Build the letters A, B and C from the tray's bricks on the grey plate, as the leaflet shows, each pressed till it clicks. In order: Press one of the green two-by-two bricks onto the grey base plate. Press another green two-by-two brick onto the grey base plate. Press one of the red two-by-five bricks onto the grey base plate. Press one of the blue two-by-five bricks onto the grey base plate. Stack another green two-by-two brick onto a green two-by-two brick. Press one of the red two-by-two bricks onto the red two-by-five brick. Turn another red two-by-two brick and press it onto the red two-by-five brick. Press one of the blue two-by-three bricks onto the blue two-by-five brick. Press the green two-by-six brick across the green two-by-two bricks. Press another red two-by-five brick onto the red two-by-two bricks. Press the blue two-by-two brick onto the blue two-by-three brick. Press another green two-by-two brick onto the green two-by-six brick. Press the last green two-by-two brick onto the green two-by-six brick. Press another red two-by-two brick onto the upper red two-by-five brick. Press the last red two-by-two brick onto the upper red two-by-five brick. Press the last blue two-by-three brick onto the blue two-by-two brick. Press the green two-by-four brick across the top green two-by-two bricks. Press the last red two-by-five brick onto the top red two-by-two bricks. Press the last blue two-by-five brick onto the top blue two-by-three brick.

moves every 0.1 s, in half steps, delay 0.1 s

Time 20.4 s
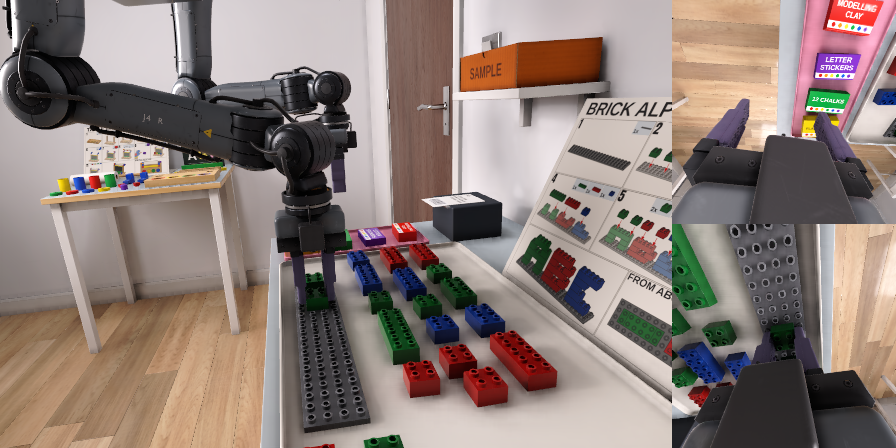C516 R487570391500600500401500488030e403489402 L498548490500600500501500400094e413492522

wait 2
R498508500
R500502500500500500514
R500500500
hold
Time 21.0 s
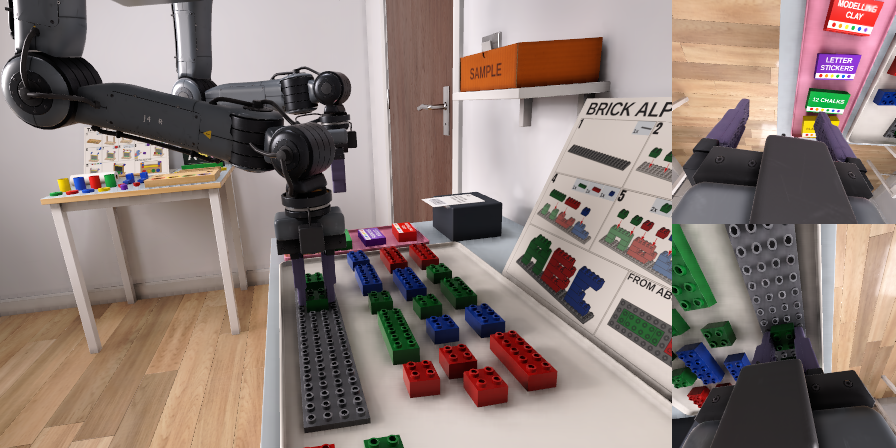C516 R487570391500600500401500488030e403489403 L498548490500600500501500400094e413492522

hold
hold
hold
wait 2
R500482500
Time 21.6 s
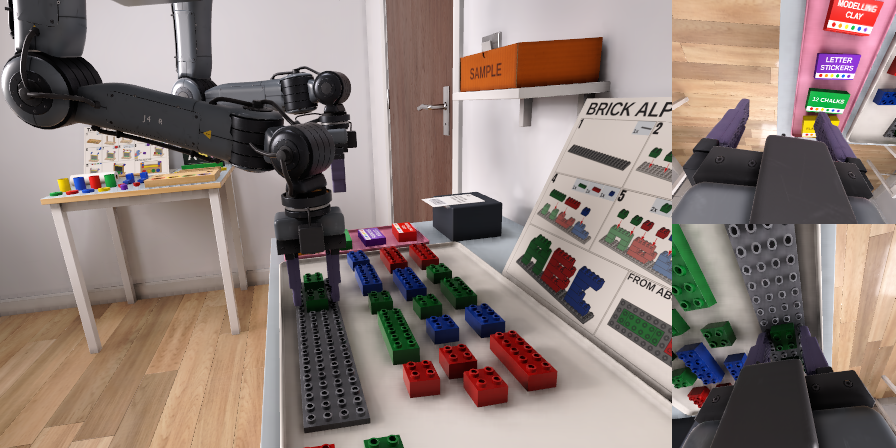C516 R487570391500600500401500488044e403489403 L498548490500600500501500400094e413492522

R508464495
R533464474
R564474457
R581486447
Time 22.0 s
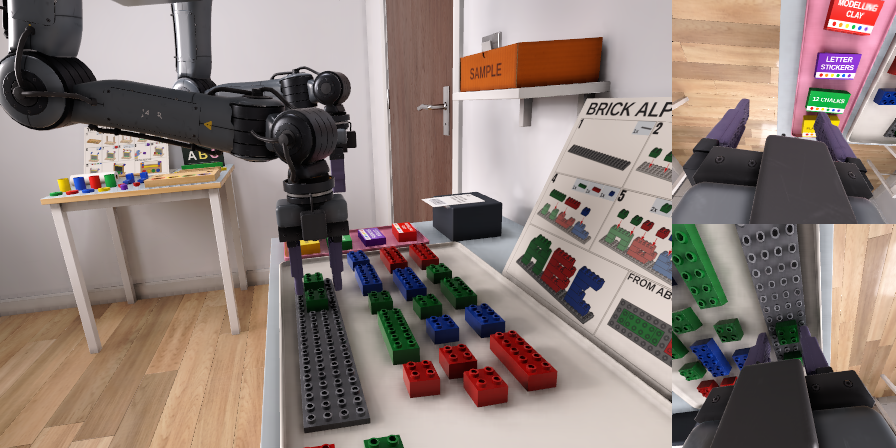C516 R490564389500600500401500488044e404490399 L497548490500600500501500400094e413492522

R584498444500498500500
R582504442
R582502442
R584502442
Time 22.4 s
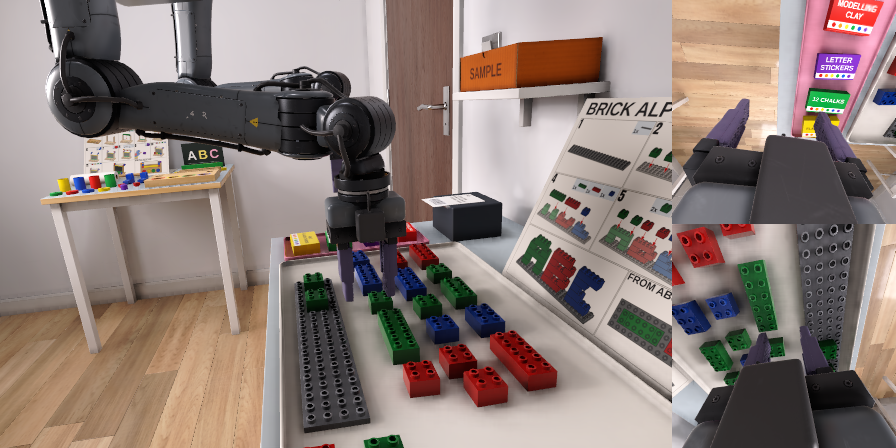C516 R509563377500600500401500487044e423493397 L498548490500600500501500400094e413492522

R584502442
R584502442
R582502442498498500500
R582502442
